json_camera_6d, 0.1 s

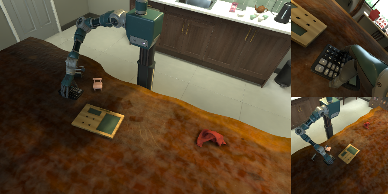R -564 -40 1404, -2 75 66, -32 62 -72, 96, tips 16 -14 121, 21 110 122, 5 110 124, -12 110 120, -28 101 104. Base. Camera 1840, 7 -70 -71
{"arm": {"position": [-0.564, -0.040, 1.404], "rotation": [0.947, 0.226, -0.226, -0.319, 0.619, -0.718], "gripper": 0.096, "thumb": [0.016, -0.014, 0.121], "index": [0.021, 0.110, 0.122], "middle": [0.005, 0.110, 0.124], "ring": [-0.012, 0.110, 0.120], "little": [-0.028, 0.101, 0.104]}, "base": [0.000, 0.000, 0.000]}

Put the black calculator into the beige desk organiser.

{"arm": {"position": [-0.525, -0.018, 1.386], "rotation": [0.988, 0.108, -0.109, -0.153, 0.652, -0.743], "gripper": 0.094, "thumb": [0.013, -0.006, 0.122], "index": [0.021, 0.099, 0.125], "middle": [0.005, 0.105, 0.124], "ring": [-0.012, 0.107, 0.121], "little": [-0.028, 0.102, 0.103]}, "base": [0.000, 0.000, 0.000]}
